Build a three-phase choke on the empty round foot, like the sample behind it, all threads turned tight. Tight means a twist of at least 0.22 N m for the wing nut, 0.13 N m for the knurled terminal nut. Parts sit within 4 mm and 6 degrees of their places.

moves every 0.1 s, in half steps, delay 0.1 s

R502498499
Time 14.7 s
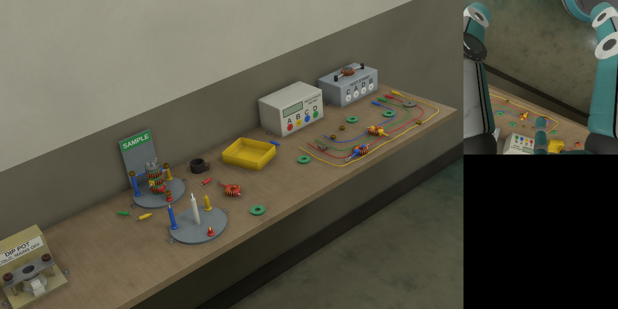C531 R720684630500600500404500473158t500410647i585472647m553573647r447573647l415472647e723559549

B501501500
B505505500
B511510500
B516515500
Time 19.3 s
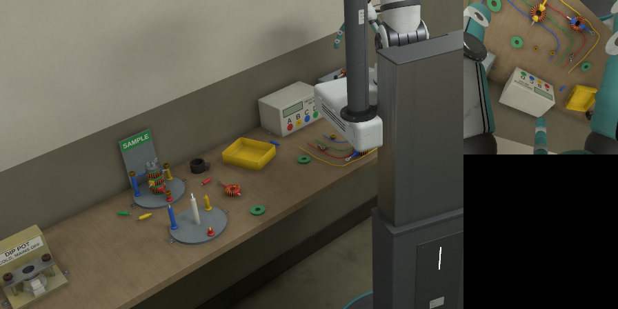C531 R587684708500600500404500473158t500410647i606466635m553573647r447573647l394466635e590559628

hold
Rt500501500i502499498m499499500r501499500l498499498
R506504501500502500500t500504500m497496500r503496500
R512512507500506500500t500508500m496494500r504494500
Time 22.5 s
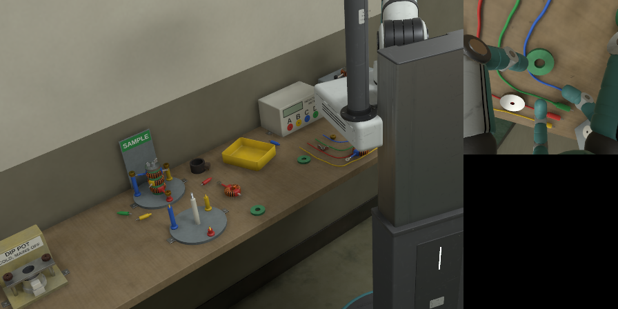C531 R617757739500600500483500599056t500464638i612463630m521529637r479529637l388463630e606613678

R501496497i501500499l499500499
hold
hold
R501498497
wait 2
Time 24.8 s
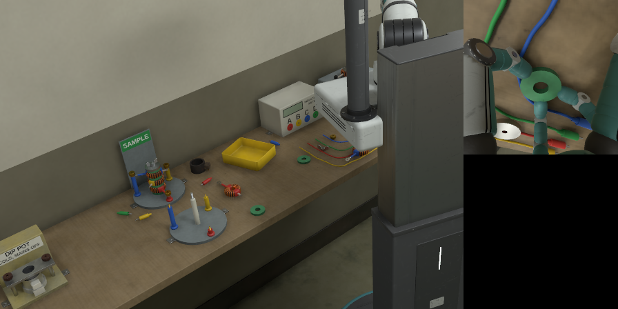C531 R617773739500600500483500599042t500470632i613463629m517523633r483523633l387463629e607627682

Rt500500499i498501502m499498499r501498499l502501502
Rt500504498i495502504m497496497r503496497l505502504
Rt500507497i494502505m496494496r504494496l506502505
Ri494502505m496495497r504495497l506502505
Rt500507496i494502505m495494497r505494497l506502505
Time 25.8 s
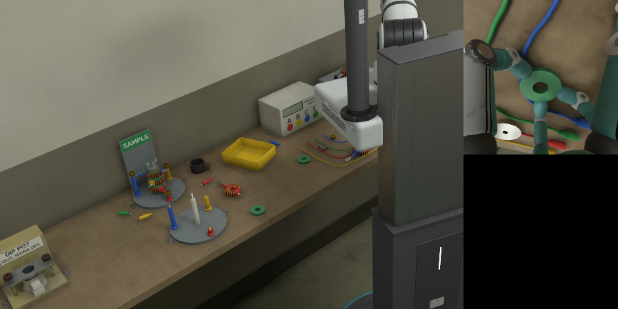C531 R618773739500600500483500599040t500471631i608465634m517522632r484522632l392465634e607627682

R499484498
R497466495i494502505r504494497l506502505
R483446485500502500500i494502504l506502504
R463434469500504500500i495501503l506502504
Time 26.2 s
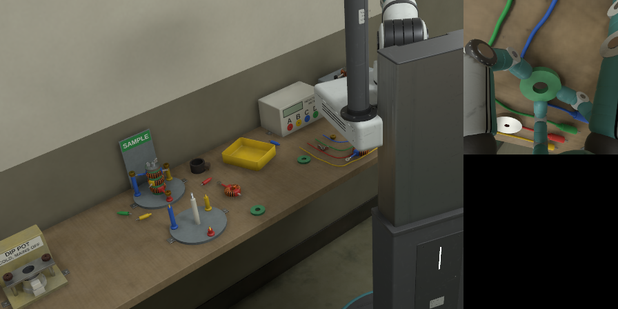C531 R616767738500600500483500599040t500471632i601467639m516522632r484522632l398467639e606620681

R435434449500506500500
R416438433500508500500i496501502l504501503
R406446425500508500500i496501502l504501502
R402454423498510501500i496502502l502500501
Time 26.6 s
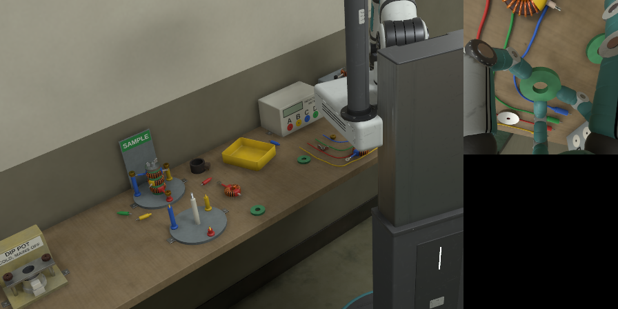C531 R600754725500600501489499599040t500471632i596469642m516522632r484522632l404469642e596602675

R401460422498510501500i496502502m496495497r504493496l499500499
R401464422500510500500i496502502l501500500
R401466419498512501500i496501502
R400468420499512503500l503501501
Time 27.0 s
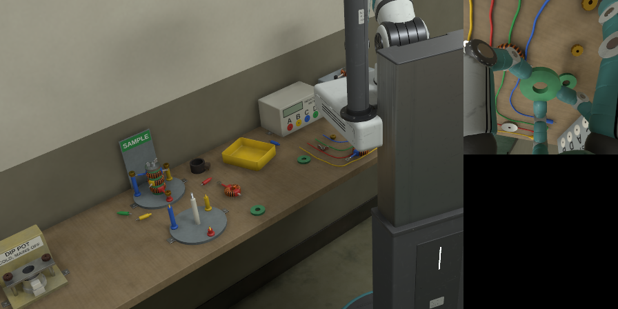C531 R578746708500600500497500600040t500471632i591471644m516522632r483522632l406469643e583590667

R400472420499512503500i498500501r505494496l503501502
R400474420498512501500l504501502
R400474420498514501500
R400474420500514500500
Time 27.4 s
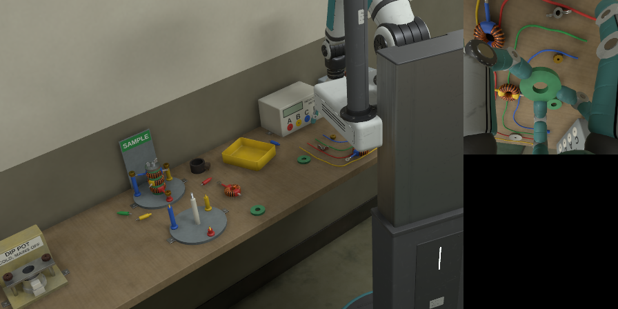C531 R559741693500600500505500600040t500471631i590471645m517522632r483522632l409470645e572584660

R400476420498512501500
R400478420499512503500
R400480420499514503500
R398480421498514501500
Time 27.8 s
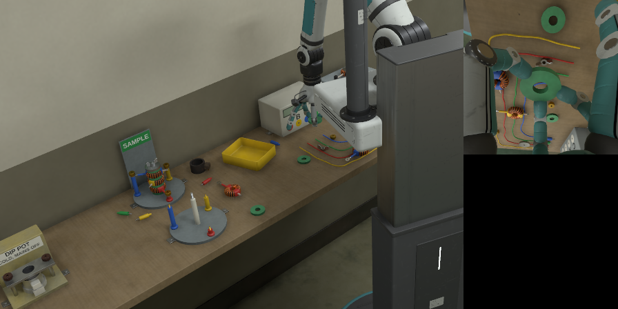C531 R534735673500600501517499599040t500471631i590471645m517522632r484522632l410471645e555577645

R398482421498514501500
R398482421499514503500
R397482419499514503500
R397482419498514501500
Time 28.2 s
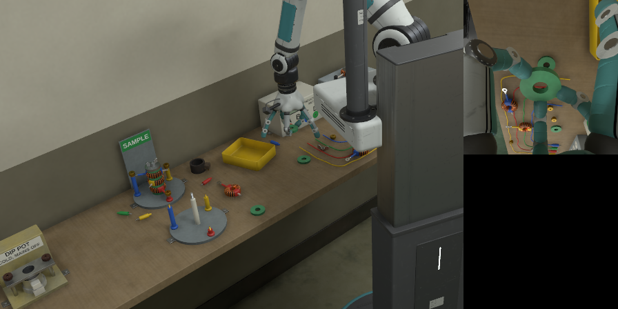C531 R514732658500600501526499597040t500471632i590471645m517522632r484522632l410471645e547576635

R397484419498514501500
R397486419498514501500
R397486419498512501500
R397486419499512503500
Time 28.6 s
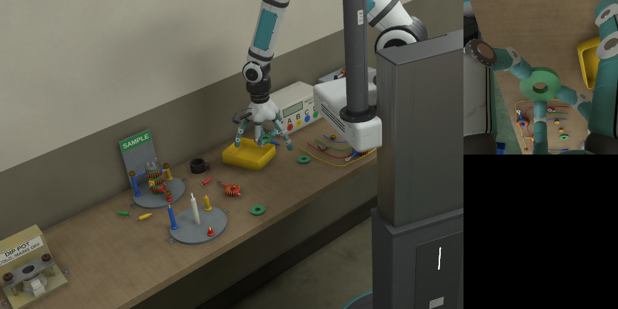C531 R489729638501600501537499593040t500471632i590471645m517522632r484522632l410471645e535577619

R397488419499512503500
R398490421498512501500
R398492421498510501500
R399494418498510501500
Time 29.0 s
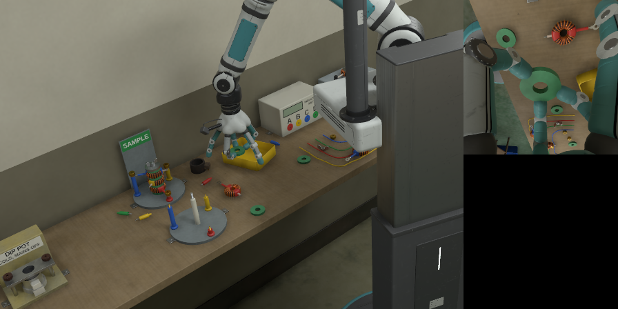C531 R469727623500600501544499590040t500471632i590471645m517522632r484522632l410471645e529581611

R399496418498510501500
R400498420499510503500
R406502425499508503500
R418506434498506501500
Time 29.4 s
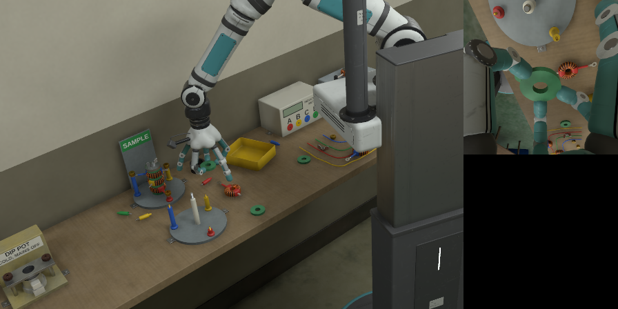C531 R444727603500600500551500586040t500471632i590471645m517522632r484522632l410471645e518593600

R439514451498506501500
R463518469
R486512485
R498502497
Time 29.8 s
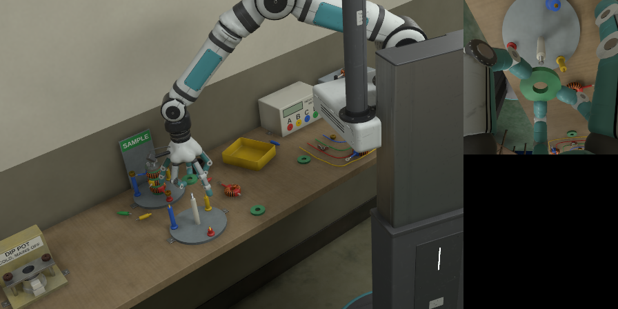C531 R435731595500600500553500585040t500471632i589471645m517522632r484522632l410471645e513601596

hold
Rt500507497r504493496
hold
hold
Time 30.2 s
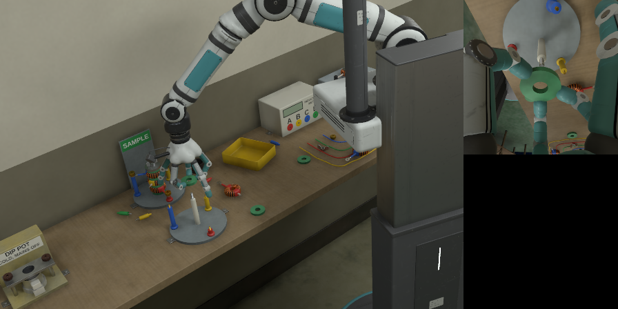C531 R435731596500600500553500585040t500471632i589471645m517522632r483522632l410471645e513601596

hold
R504498502
hold
hold
hold
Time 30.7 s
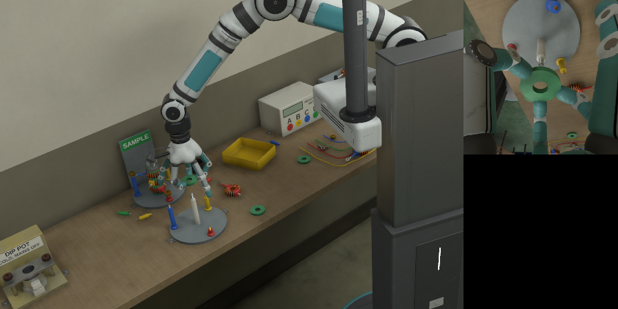C531 R435731596500600500553500585040t500471632i589471645m516522632r483522632l410471645e513601596

R502514499
R502532499
R501552502
R501560502
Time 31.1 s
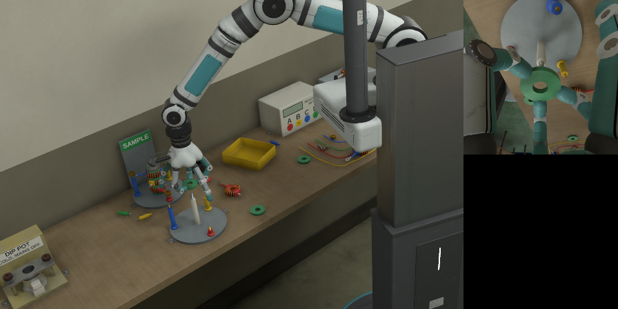C531 R435735596500600500553500585040t500471632i590471645m516522632r483522632l410471645e511603596

R503556501
R502544499
R502540499
R503540501
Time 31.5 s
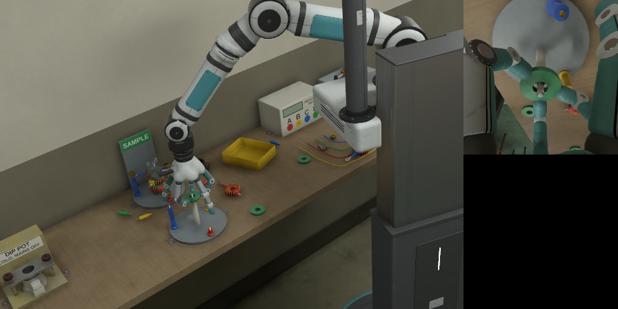C531 R434747596500600500553500585040t500471632i589471645m516522632r483522632l410471645e508611596

R503552501
R501560502
R503554501
R503536501
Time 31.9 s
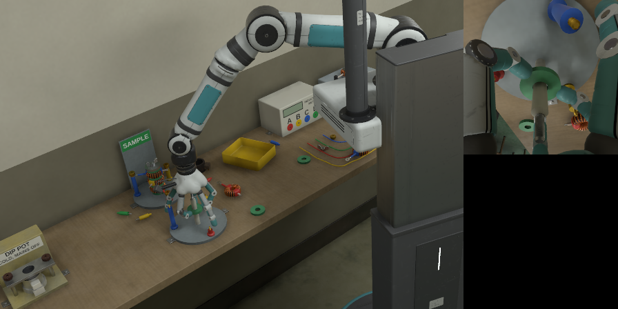C531 R435760596500600500553500585040t500471632i589471645m516522632r483521632l410471645e505623596

R502518499501500502500
hold
hold
hold
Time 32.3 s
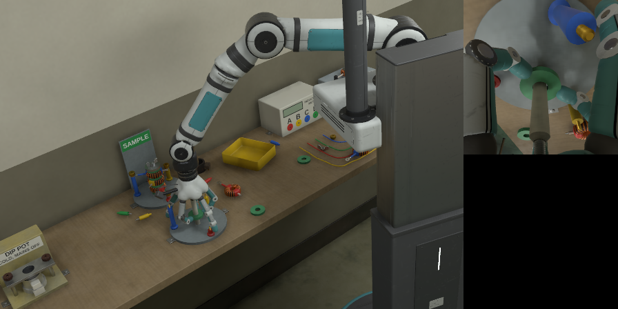C531 R434763596499600500553500585040t500471632i589471645m516522632r483521632l410471645e504625596

Rt500505497m497496499r504495497
R503496501t500502499m499499500r501498499
Rt500499500m500500499r500501500
R503492501m500500499
R502482499t500499500m501501500r499501500
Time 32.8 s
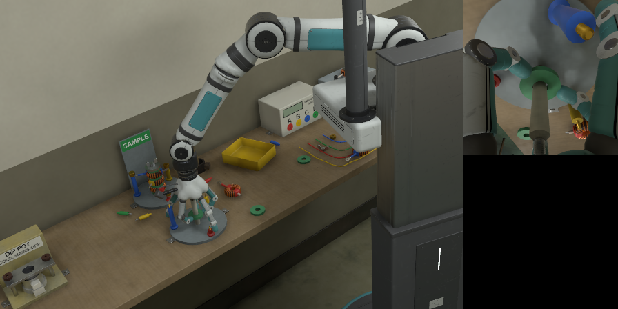C531 R435763596500600500553500585041t500470632i589471645m517522632r483522632l410471645e504624596

R502468499m501501500
R503446501t500497502m502503501r498502500
R506426501t500496502i508498496m503504503r497505503l492498496
R509408511t500497503i513496492l487496492
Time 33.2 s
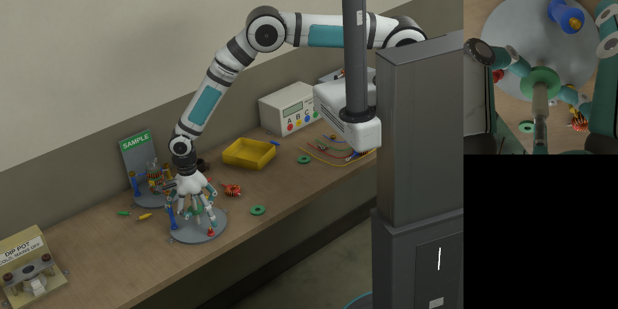C531 R435756596499600500553500585045t500468633i589471645m518524632r482523632l410471645e506619596

R518402520i518494488m501503503l486496491
R527414535i513496491l487496491
R534436545i510497492m500501501r500501501l489497492
R531464544i506498495l492497493
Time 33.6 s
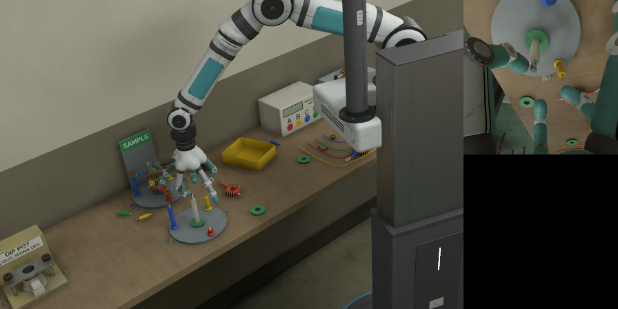C531 R439735602499600500553500585053t500466636i607465634m520528636r479528635l394465635e513599600

R525484534
R515496519i503499498l498499498
Rl496499496
Rl496499496
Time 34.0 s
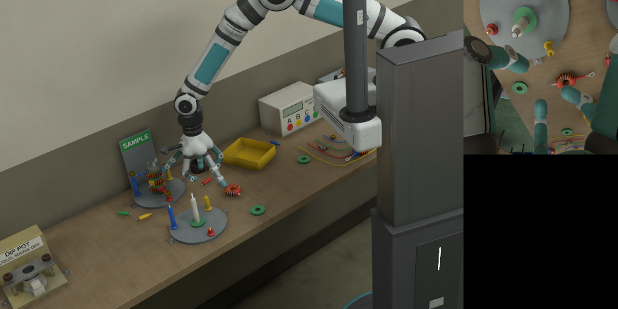C531 R443732608499600500553500585054t500466636i613463629m520528636r479528636l390464632e515597602

Ri501500499l498499498
Rl497499497
Rl497499497
Rt500497502i501500499m502502502r499502502l499500499
Rt500485509i494502505m509512509r492511509l506502505
Rt500465513i485505511m520528513r480527513l516505512
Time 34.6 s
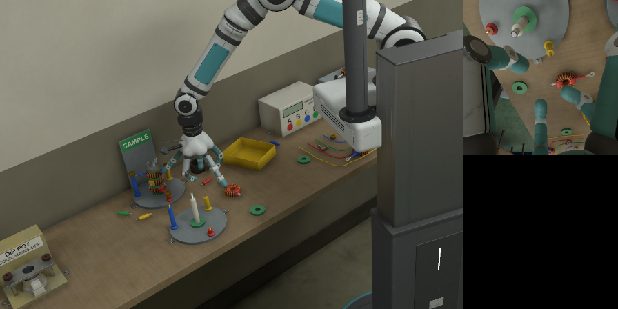C531 R443732608499600500553500585057t500464637i611464631m521529637r479530637l389464631e515597602

Rt500453509i478507514m526536509r474536509l522507514
Ri482505509m523532501r477532501l518506509
Rt500479497m514520497r486520497
Rt500491498l503501500
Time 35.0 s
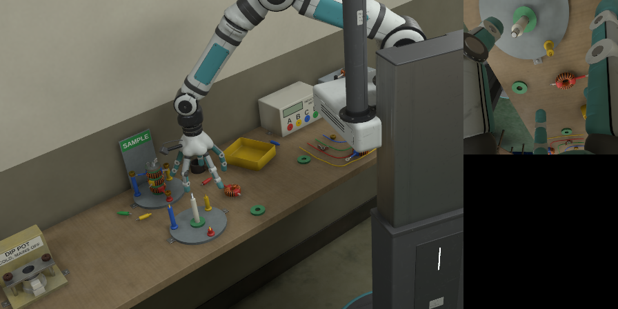C531 R443732608499600500553500585150t500416649i586472648m549567648r452567648l413472648e515597602

Rt500496498
hold
hold
R504490502500504500500t500506500i497501500m498497500r502497500l504501500
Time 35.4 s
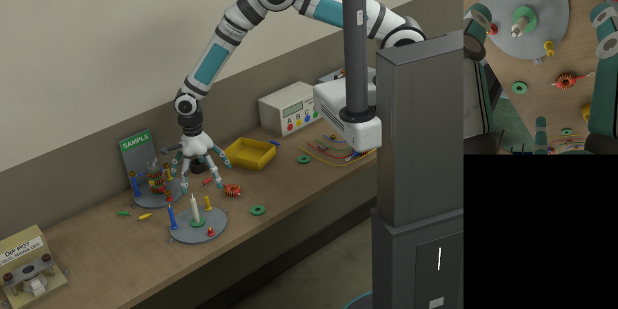C531 R443732608499600500553500585158t500411646i585472646m552573647r448572647l414472647e515597602

R508482504500508500500t500509500i493503500m496494500r504494500l507502500
R515482516500514500500t500511500i491503500m495492500r505492500l509503500
R523490528500518500500t500510500i490503500m494492500r506492500l510503500
R528504539500528500500t500507500i490503500m494492500r506492500l510503500
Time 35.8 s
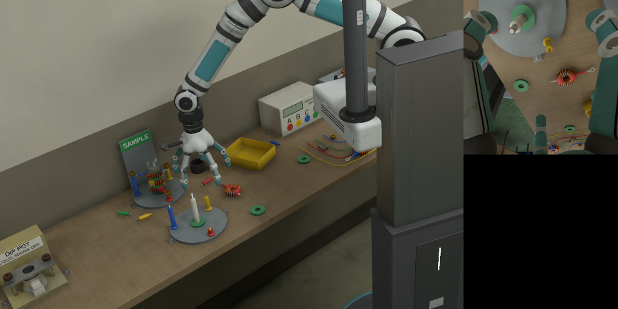C531 R445730610500600500560500580144t500421647i577475647m547565647r453565647l423475647e517594604

R534520545500536500500t500505500i490503500m494491500r506491500l510503500
R536530548500542500500t500504500i490504500m494491500r506491500l510503500
R536534548500544500500t500505500i489504500m494491500r506491500l510504500
R534536545500546500500t500506500i489504500m493491500r507491500l510504500
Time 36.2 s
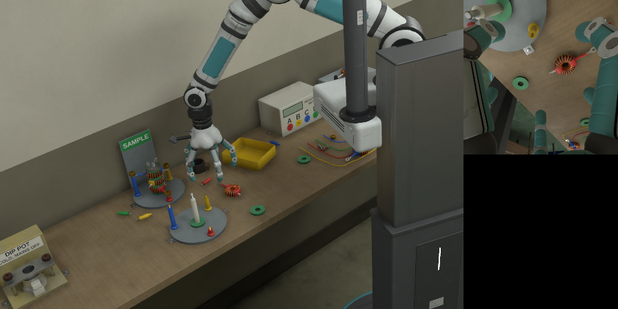C531 R451735620500600500579500561122t500429647i565479647m540555647r460555647l435479647e517595610

R532540541500546500500t500507500i489503500m493491500r507491500l510504500
R532544541500546500500t500508500i489503500m493491500r507491500l511503500
R532546541500544500500t500508500i489504500m493491500r507491500l511503500
R529546536502538499500t500509500i489504500m493491500r507491500l511503500
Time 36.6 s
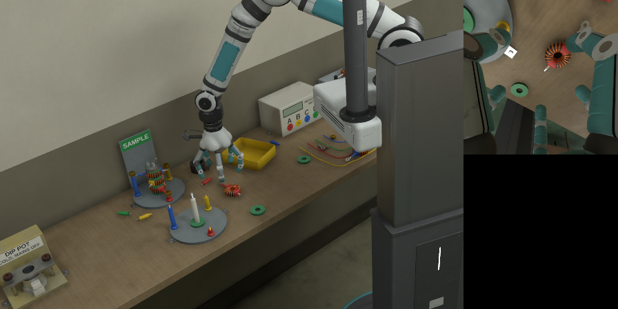C531 R458744630500600500595500530099t500438647i552483647m532544647r468544647l447483647e516599616

R524544530503532501500t500508500i494502500m497495500r503496500l510503500
R517536518501522502500t500509500i495501500m497495500r503496500l505502500
R511526510500514500500t500510500i496501500m498496500r502496500l504502500
R505512504t500507500i499500500m499499500r501499500
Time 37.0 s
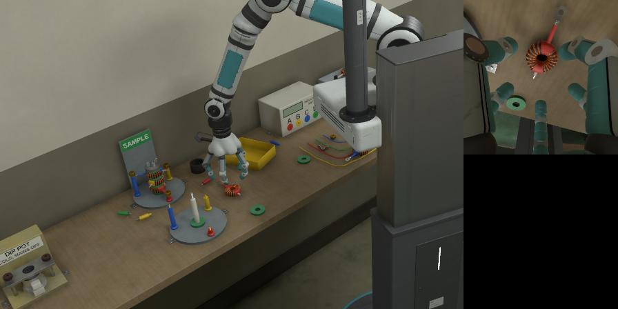C531 R462753635500600500599500510082t500447647i544486647m528538647r472538647l457486647e515604619

Rt500500499i497501499m498497499r502497499l504501499
Rt500501500i499501500m499499500r501499500l501500500
Rl501500500
Ri499500500m499499500r501499500l501500500
Rt500502500
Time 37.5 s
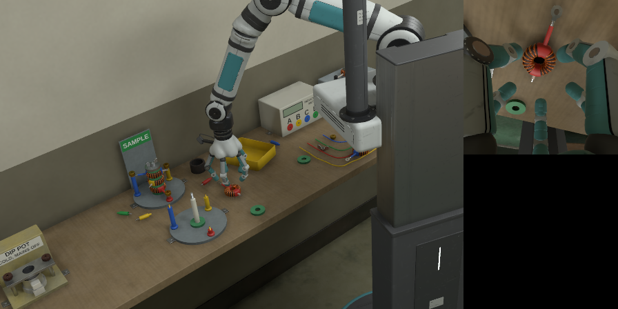C531 R462755636500600500600500508072t500454647i541487647m525535647r475535647l460487647e514605620

R502498496t500503500i500499500m500500499r500500499l499500500
Rt500501500i498501500m499499500r501499500l501500500
Rt500502500i501500500m500501500r499500500l499500500
hold
Ri501500500
hold
R502506499
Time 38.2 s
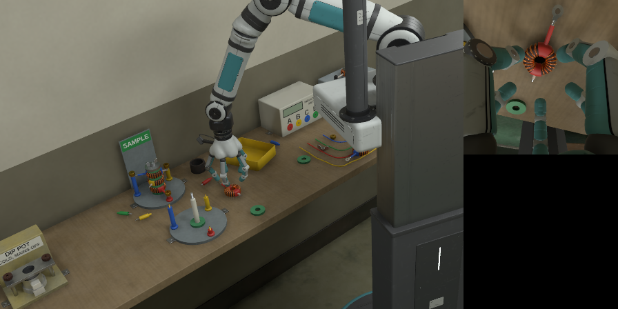C531 R462755636500600500600500508070t500457647i541487647m525535646r474534646l459487647e514605620

R503520498
R503538498
R502550496
R501548497
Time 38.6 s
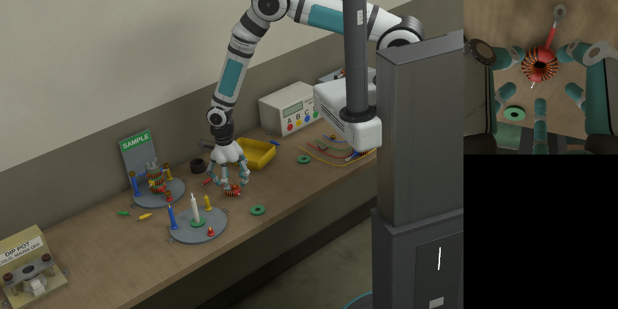C531 R462762635500600500600500508070t500457647i541487647m525535646r474534646l459487647e512611620

R503532498
R503516501
hold
hold
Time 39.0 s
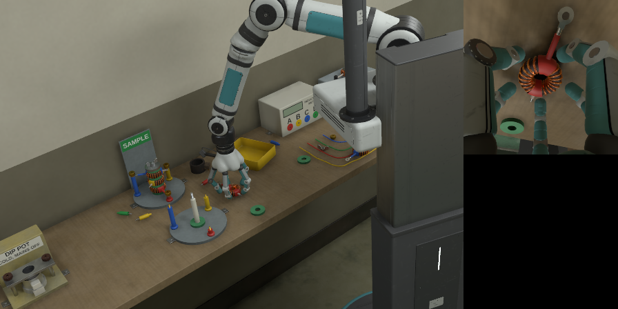C531 R462767635501600500600499508070t500457647i541487647m525535646r474534646l459487647e510615621

hold
Rt500504500i497501500m498497500r502498500l504501500
Rt500505500i495501500m498496500r503496500l505502500
Rt500505500m498496500l505502500
Rt500505500i495501500m498496500r503496500l505502500
